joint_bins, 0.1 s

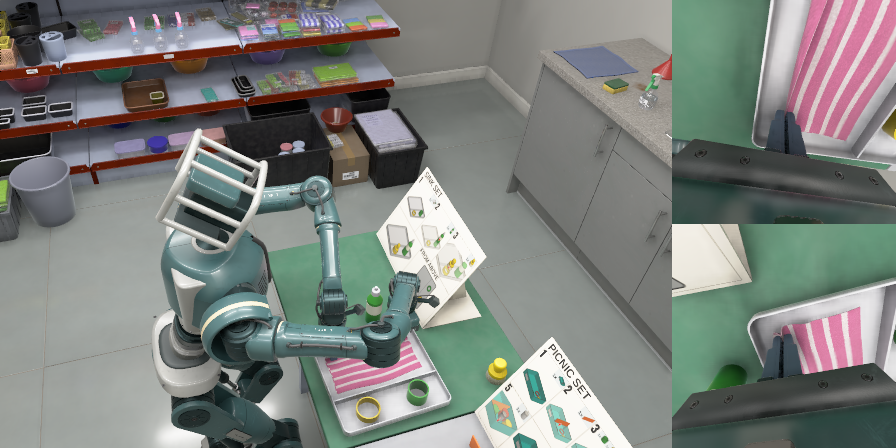R joints 97 28 -113 88 -85 73 -123, 502 -143 23, 1 -6 -100, 2 -100 6, 2. L joints 105 -16 -114 93 -77 59 -75, 297 -151 25, 0 -6 -100, 4 -100 6, 2. Torso joints 346. Base. Camera -42 -1072 1390, 25 70 -67, 95 -31 3

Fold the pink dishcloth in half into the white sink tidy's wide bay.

128 128 128 128 128 128 128 10 128 128 128 128 128 128 128 0 128 128 128 128
